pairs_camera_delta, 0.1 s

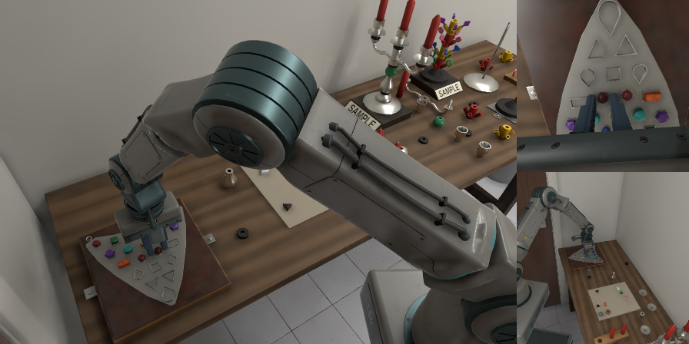R -208 152 825, -3 71 71, -87 34 -37, 19. Base. Camera 746, 2 -70 -71

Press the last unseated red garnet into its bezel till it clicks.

position x=+0 y=-5 z=-5 rotation rx=+0.1 ry=+0.0 rz=+0.0 | base forward=+0 left=+0 turn_left=+0.0
